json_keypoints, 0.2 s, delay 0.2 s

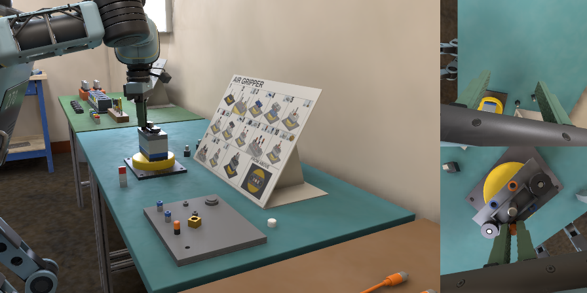R 428 46 139, 1 0 -100, -35 -94 0, 11. L 442 362 304, 0 0 -100, 99 17 0, 68. Base. Camera 359 -1083 381, 25 93 -28, 96 -27 -1
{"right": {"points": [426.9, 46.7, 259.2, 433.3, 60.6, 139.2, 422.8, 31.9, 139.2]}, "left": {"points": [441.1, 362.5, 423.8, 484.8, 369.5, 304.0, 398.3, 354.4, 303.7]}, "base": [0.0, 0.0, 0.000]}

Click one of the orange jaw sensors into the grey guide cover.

{"right": {"points": [425.8, 46.9, 261.2, 435.8, 67.6, 141.2, 420.1, 24.8, 141.2]}, "left": {"points": [441.1, 362.5, 424.6, 484.6, 369.4, 304.6, 398.1, 354.4, 304.5]}, "base": [0.1, -0.2, 0.000]}
